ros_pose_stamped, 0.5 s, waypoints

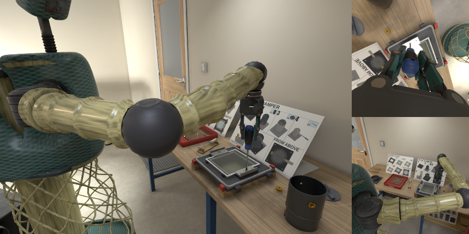R 828 -199 235, 0 0 -100, -93 36 0, 31. Base. Camera 518 -896 568, 3 94 -33, 100 -6 -6
pose: {position: {x: 0.8275, y: -0.1992, z: 0.2350}, orientation: {x: -0.564, y: 0.826, z: 0.002, w: 0.001}}
gripper: {position: 0.0313}
base: {forward: 0.0000, left: 0.0000, turn_left: 0.000}

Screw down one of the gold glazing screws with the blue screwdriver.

pose: {position: {x: 0.8277, y: -0.1997, z: 0.2417}, orientation: {x: -0.805, y: 0.593, z: 0.004, w: 0.001}}
gripper: {position: 0.0218}
base: {forward: 0.0001, left: 0.0000, turn_left: 0.000}
